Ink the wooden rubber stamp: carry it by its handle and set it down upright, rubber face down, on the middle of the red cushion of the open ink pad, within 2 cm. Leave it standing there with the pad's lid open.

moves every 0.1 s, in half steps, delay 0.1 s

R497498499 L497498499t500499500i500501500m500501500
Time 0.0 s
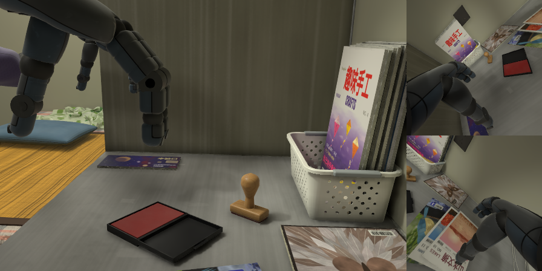C514 R479515319500600500600500494083t517489604i526592607m507592607e435490249 L455522425499600500400499507082t517511604i526408607m507408607e395520477

L508498493500496500500t500496501i500505500m500505500e511490499
L523500488500488500500e525482496
L544504481500482500500t500496501i500505500m500505500e551496481
L563508473499480498500t500493501i500502500m500501500e574510464
L576510463499480498500t500497501e584510454
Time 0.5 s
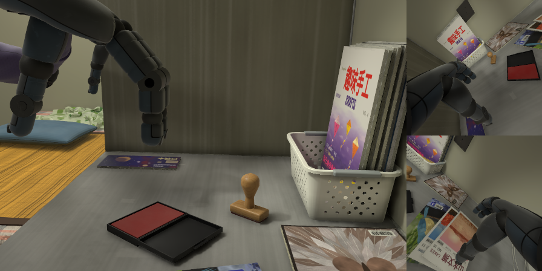C514 R479515319500600500600500494083t517489604i526592607m507592607e435490249 L465523421499600499400499496076t517505606i526414607m507414607e405518473

L579514462500478500500t499500500i500501500m500501500e583508448
L581516461502478499500t500502500e576502447
L581520461501478497500e569500447
L582522462499478498500e563508441
L580524463500478500500e560512435
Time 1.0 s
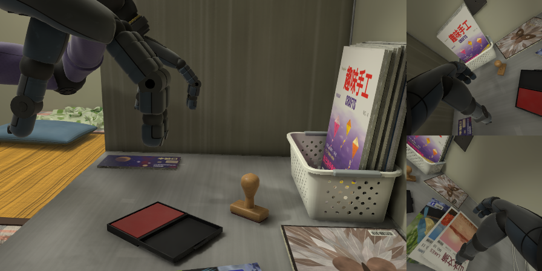C514 R479515319500600500600500494083t517489604i526592607m507592607e435490249 L489529410499600500403499475075t517505606i526414607m507414607e425519458

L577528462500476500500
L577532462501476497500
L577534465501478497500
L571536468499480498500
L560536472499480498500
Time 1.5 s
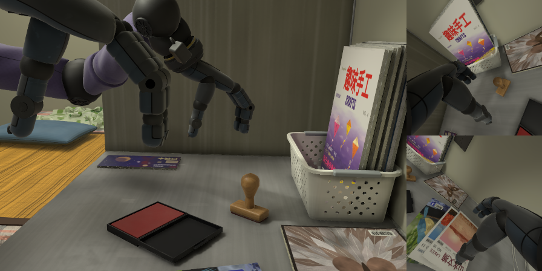C514 R479515319500600500600500494083t517489604i526592607m507592607e435490249 L510539400499600500411499455075t517505606i526415607m507415607e438522440

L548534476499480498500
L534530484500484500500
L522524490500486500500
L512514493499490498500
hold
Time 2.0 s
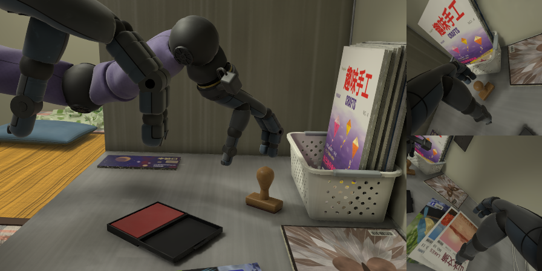C514 R479515319500600500600500494083t517489604i526592607m507592607e435490249 L520546396500600500419500442075t517505606i526415607m507415607e442523429

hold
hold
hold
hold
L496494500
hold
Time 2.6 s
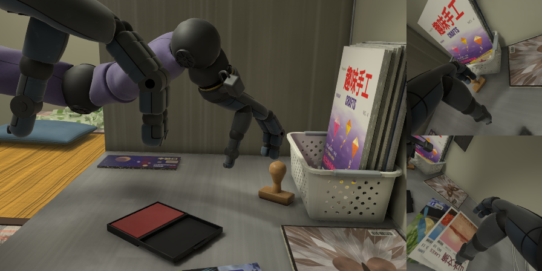C514 R479515319500600500600500494083t517489604i526592607m507592607e435490249 L520546396500600500419500442075t517505606i526415607m507415607e442523429

hold
L498496501502498499500
L501494506500490496500
L506492511495480491500
L513490516493474488500
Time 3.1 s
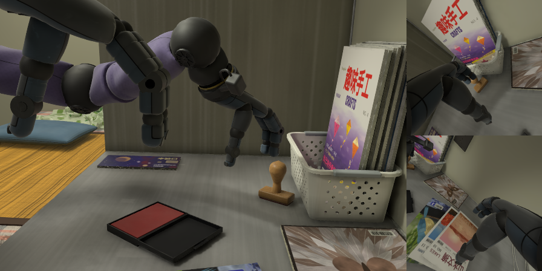C514 R479515319500600500600500494083t517489604i526592607m507592607e435490249 L520545397503600499424502435075t517505606i526415607m507415607e442523429

L519490522492470486500
L521490525494468485500e506490490
L523490526493466483500
L524492528493466483500
L524496528494468485500
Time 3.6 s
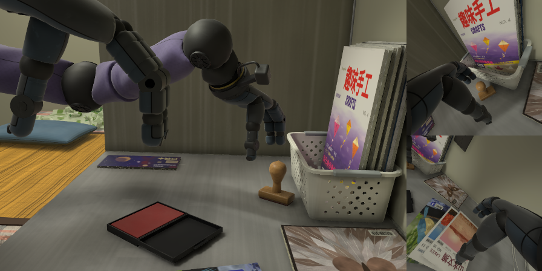C514 R479515319500600500600500494083t517489604i526592607m507592607e435490249 L528544404519598495448506415075t517505606i526415607m507415607e444521426

L521500527494468485500
L520504524491468484500
L516506521492470486500
L513506516495474487500
L508506511496476488500
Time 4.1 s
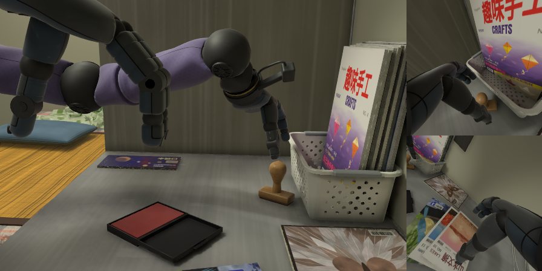C514 R479515319500600500600500494083t517489604i526592607m507592607e435490249 L534546410533594496475505403075t517505606i526415607m507415607e445521421

L504506507495480491500
L499502503497490495500
hold
hold
hold
L496512502t500490500i500511500m500511500
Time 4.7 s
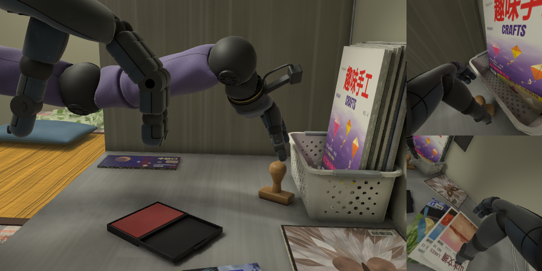C514 R479515319500600500600500494083t517489604i526592607m507592607e435490249 L535547411537593498484504401075t517505606i526415607m507415607e445521419

L496528505
L494534506t500491499i500505500m500505500
L495532503t500499499i500503500m500503500
L497526499m500501500
L496518497t500497500i500506500m500504500
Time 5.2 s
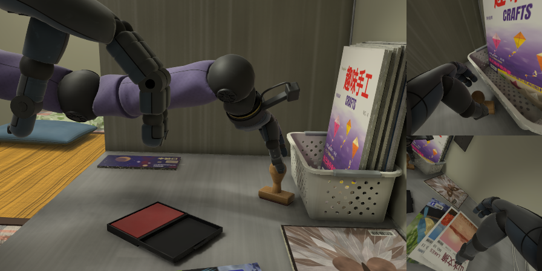C514 R479515319500600500600500494083t517489604i526592607m507592607e435490249 L535555412537593498484504401055t517495606i526424607m507424607e444526419

Lt500499500i500501500m500500499
L497498499t500493500i500504500m500502500
Lt499500500i500499500m500499500
Lt500501500
hold
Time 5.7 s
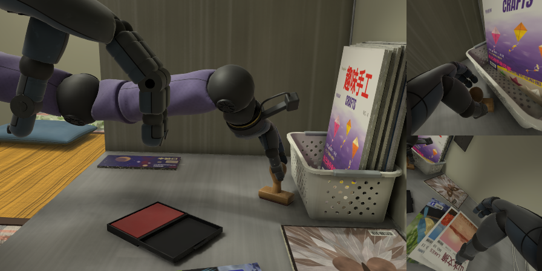C514 R479515319500600500600500494083t517489604i526592607m507592607e435490249 L535557412537593498484504401052t517494606i526426607m507426607e444526419

Lt500501500
Lt500488500i500512500m500512500
hold
Lt500489500i500512500m500512500
Lt500490500i500511500m500511500
Lt500491500i500505500m500505500
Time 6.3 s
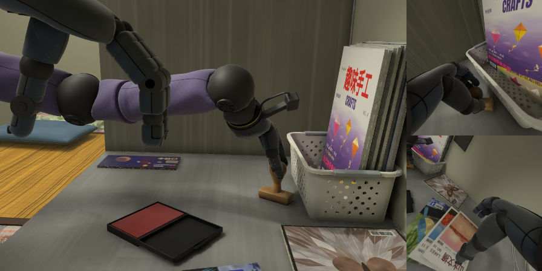C514 R479515319500600500600500494083t517489604i526592607m507592607e435490249 L535557412537593498484504401026t517482606i526440607m507440607e444526419

Lt500501500m500501500
Lt500495498i500504498m500502498
Lt500489497i500509497m500505498
Lt501484496i500511496m500506498
hold
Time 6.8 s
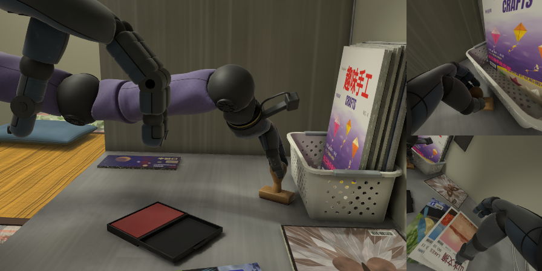C514 R479515319500600500600500494083t517489604i526592607m507592607e435490249 L535557412537593498484504401024t518481606i526442606m507442607e444526419

L496492500t500484496i500511496m500506498
L496484500
L495476498t499485496
L489468497
L481464494500506500500
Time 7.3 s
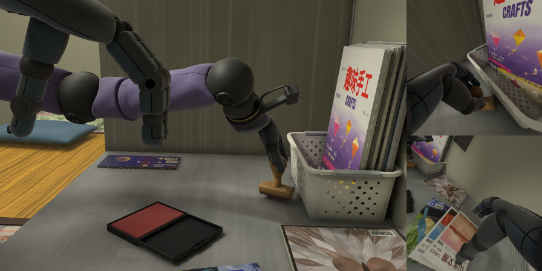C514 R479515319500600500600500494083t517489604i526592607m507592607e435490249 L534553411537593498484504401023t518481605i526442606m507442606e444525420

L471464488500520500500e488502541
L459470483500532500500
R497496499 L454476482502536499500
L453484480500538500500
L452488478500538500500t498485497
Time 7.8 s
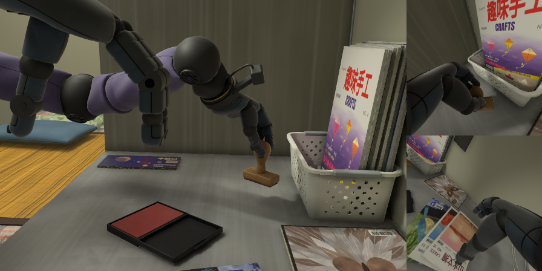C514 R479515319500600500600500494083t517489604i526592607m507592607e435490249 L525546408536593489460504408023t518481605i526442606m507442606e439528432

L450490479500536500500
L451492481500536500500
L453494480500536500500
L452496478500536500500
L452496478500536500500e473500538
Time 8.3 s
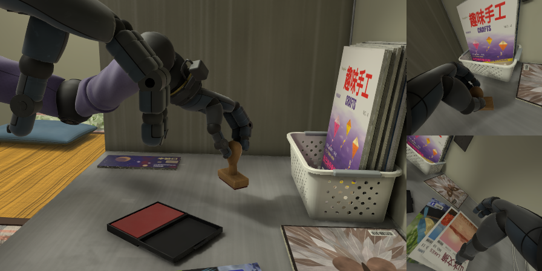C514 R479515319500600500600500494083t517489604i526592607m507592607e435490249 L510545401529593476429504430023t518481606i526442606m507442606e429532446

L453496480500536500500
L452498478500536500500t497484496m500505499
L452498478501536502500
L452498478501536502500
L453498480500538500500
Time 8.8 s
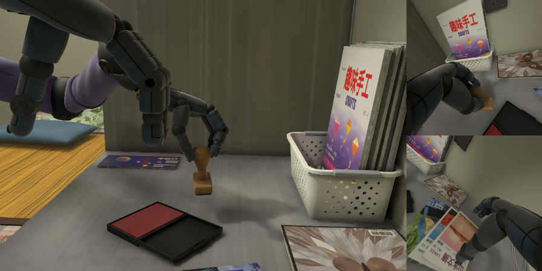C514 R479515319500600500600500494083t517489604i526592607m507592607e435490249 L497545395519593468409504459023t517481606i526442606m507442606e421532456

L453502480500538500500
L452502478500536500500
L455502479500534500500
L457504480500534500500
L463506482500532500500
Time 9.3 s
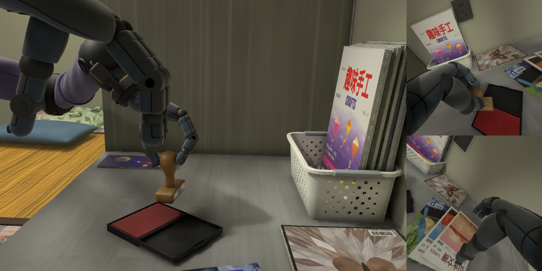C514 R479515319500600500600500494083t517489604i526592607m507592607e435490249 L485546390508593464401504489023t517481606i526442606m507442606e415531462

L470506487500530500500e485490515
L479508491500528500500
L487508493500524500500
L493508495498518501500
hold
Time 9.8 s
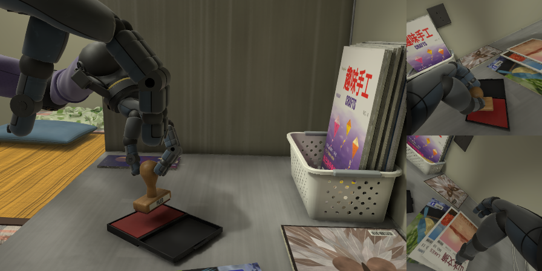C514 R479515319500600500600500494083t517489604i526592607m507592607e435490249 L479550387498593463401504517023t517481606i526442606m507442606e411529466

hold
hold
L495506496502504499500
L493514492502508499500
L494518494500508500500
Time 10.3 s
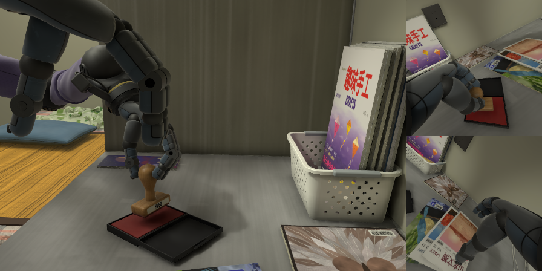C514 R479515319500600500600500494083t517489604i526592607m507592607e435490249 L478552387496593463402504520023t517481606i526442606m507442606e410530466

L495516496500508500500
L496512497
L497508499500502500500
hold
hold
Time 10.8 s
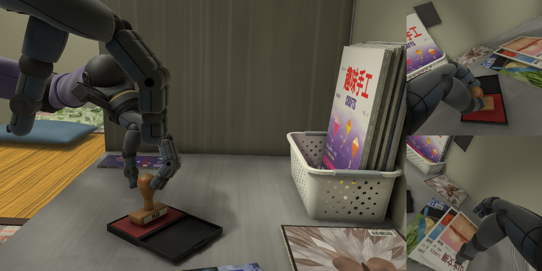C514 R479515319500600500600500494083t517489604i526592607m507592607e435490249 L478554386495593463403505524023t517481606i526442606m507442606e410530466

Lt499489497i500508497m500504499
L497502499t499496499i500503499m500501499
L496498497t500501500i500499500m500499500
L496494497t500503500i500497500m500497500
L497486499t500505500i500495500m500495500
L497474499t499516500i500484500m500483500
L496458500t499525499i500474500m500474500
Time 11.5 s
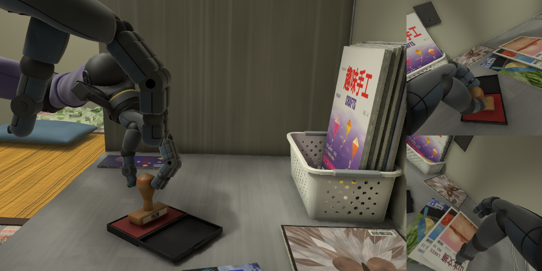C514 R479515319500600500600500494083t517489604i526592607m507592607e435490249 L478553386495593463403504524033t517485606i526437607m507437607e410530466

L493446499t500524498i500474500m500475500
L488436502t500514498m500483499
L481426506
L464422513
L448426517
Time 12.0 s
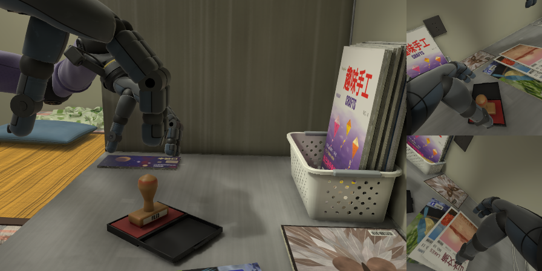C514 R479515319500600500600500494083t517489604i526592607m507592607e435490249 L475536388495593463403504524082t517511604i526408607m507408607e411523468

L440442519
L441460521
L450474518
L463484511
L480492504
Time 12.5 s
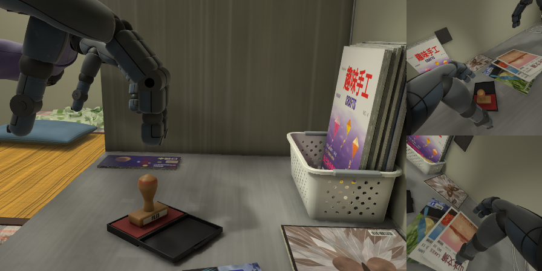C514 R479515319500600500600500494083t517489604i526592607m507592607e435490249 L461525393495593463403504524082t517511604i526408607m507408607e402514475

hold
L497496499
hold
hold
hold
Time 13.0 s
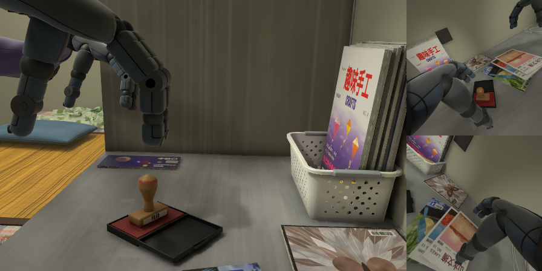C514 R479515319500600500600500494083t517489604i526592607m507592607e435490249 L459524394495593463403504524082t517511604i526408607m507408607e401513476

hold
hold
hold
hold
hold
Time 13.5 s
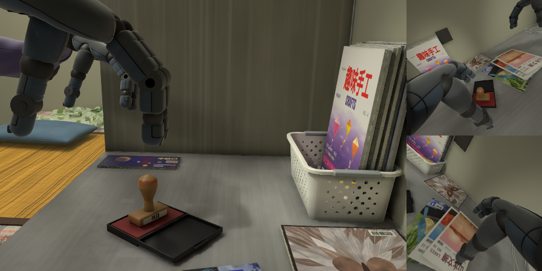C514 R479515319500600500600500494083t517489604i526592607m507592607e435490249 L459524394495593463403504524082t517511604i526408607m507408607e401513476

done
